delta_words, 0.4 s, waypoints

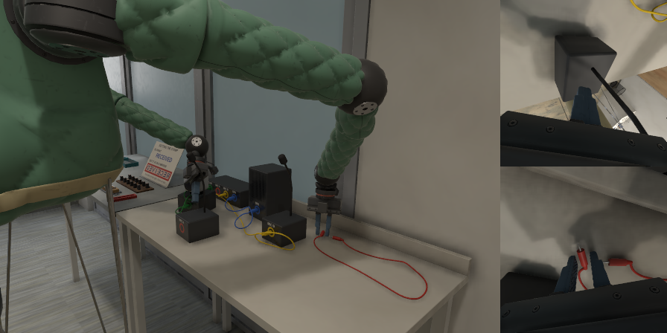R 254 524 1173, -5 99 -12, 93 0 -37, 22. L -193 421 1218, 3 80 -60, 51 -52 -68, 0. Base. Camera 539, 0 24 97, 100 0 0

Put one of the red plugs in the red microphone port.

R down 1 away 1 tipaway 0 close 22 L right 0 B500500500
